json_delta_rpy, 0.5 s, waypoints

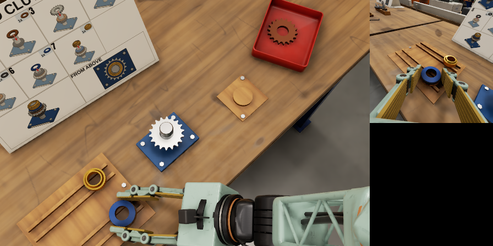R 920 235 41, 65 53 -54, 63 -77 0, 59. Camera 753 228 930, 25 -24 -94, -68 -74 1

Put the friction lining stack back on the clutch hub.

{"arm": {"position": {"x": 0.1, "y": 0.0, "z": 15.0}, "rotation": {"roll": 0.0, "pitch": 0.0, "yaw": -0.1}, "grip": 0.27}}
